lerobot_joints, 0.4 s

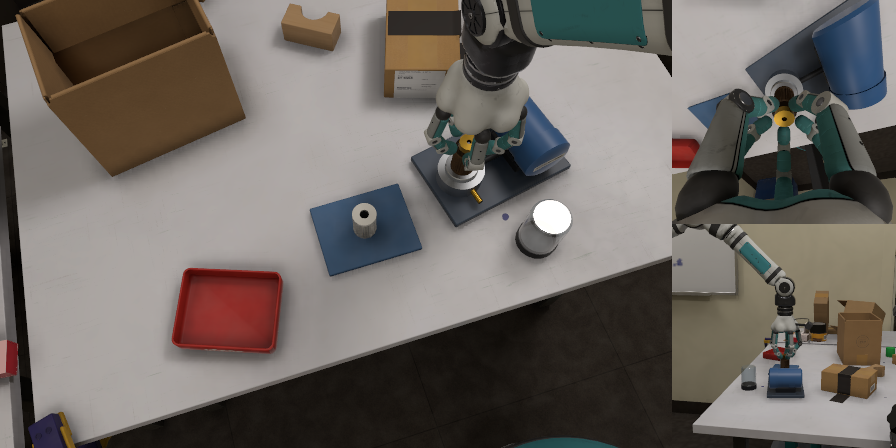R joints 0 58 76 0 46 169, 700 1 118, 0 0 -100, -98 -19 0, 30, tips 0 -23 146, 22 -7 147, 14 18 147, -14 19 146, -23 -8 146. Torso joints 746. Camera 386 280 791, 38 -10 -92, -39 -92 -6
{"j1.pos": 0.0, "j2.pos": 58.4, "j3.pos": 75.8, "j4.pos": 0.0, "j5.pos": 45.8, "j6.pos": 169.3, "grip.pos": 19, "thumb_x.pos": 0.0, "thumb_y.pos": -23.2, "thumb_z.pos": 146.3, "index_x.pos": 21.9, "index_y.pos": -6.8, "index_z.pos": 146.9, "middle_x.pos": 13.7, "middle_y.pos": 18.3, "middle_z.pos": 146.6, "ring_x.pos": -13.8, "ring_y.pos": 18.7, "ring_z.pos": 146.4, "little_x.pos": -22.6, "little_y.pos": -7.5, "little_z.pos": 146.3, "t1.pos": 745.7}

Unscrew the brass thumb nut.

{"j1.pos": 0.0, "j2.pos": 58.5, "j3.pos": 75.5, "j4.pos": -0.2, "j5.pos": 46.0, "j6.pos": 166.4, "grip.pos": 5, "thumb_x.pos": 0.0, "thumb_y.pos": -16.6, "thumb_z.pos": 146.3, "index_x.pos": 18.4, "index_y.pos": -6.1, "index_z.pos": 146.2, "middle_x.pos": 9.6, "middle_y.pos": 12.7, "middle_z.pos": 146.6, "ring_x.pos": -9.7, "ring_y.pos": 13.5, "ring_z.pos": 146.5, "little_x.pos": -16.0, "little_y.pos": -4.7, "little_z.pos": 146.4, "t1.pos": 745.7}
